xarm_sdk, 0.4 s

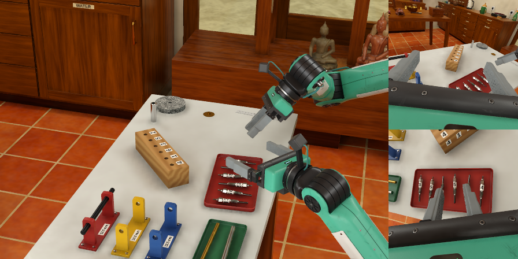R 592 54 941, 59 30 -75, 31 -94 -12, 33. L 542 340 1037, 81 -58 -7, -58 -81 -3, 110. Camera 351 1538 1761, 23 -85 -48, -96 -27 2
right.set_servo_cartesian([592.2, 54.2, 940.9, -170.6, -40.6, 12.2])
right.set_gripper_position(252)
left.set_servo_cartesian([541.7, 340.4, 1037.4, -156.8, -85.6, -58.8])
left.set_gripper_position(850)

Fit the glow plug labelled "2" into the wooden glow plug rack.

right.set_servo_cartesian([588.9, 118.2, 891.3, -178.2, -30.2, 8.5])
left.set_servo_cartesian([541.6, 340.3, 1037.6, -155.4, -85.5, -60.3])
